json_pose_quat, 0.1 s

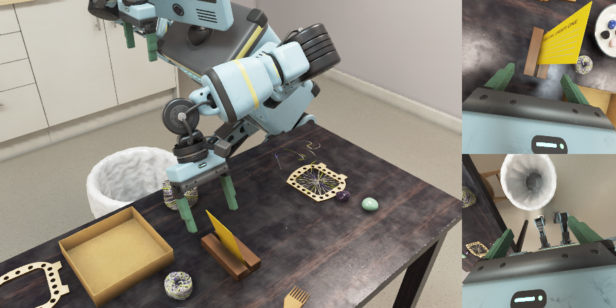R 428 62 258, 0 0 -100, 0 -100 0, 110. L 543 528 77, 0 48 -88, 100 3 2, 94. Camera 891 1022 644, -51 -64 -57, -78 62 0
{"right": {"position": [0.428, 0.062, 0.258], "rotation": [0.000, -1.000, 0.000, 0.000], "gripper": 0.110}, "left": {"position": [0.543, 0.528, 0.077], "rotation": [0.171, -0.673, -0.697, -0.180], "gripper": 0.094}}

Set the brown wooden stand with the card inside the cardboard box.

{"left": {"position": [0.543, 0.529, 0.076], "rotation": [0.183, -0.678, -0.688, -0.183]}}
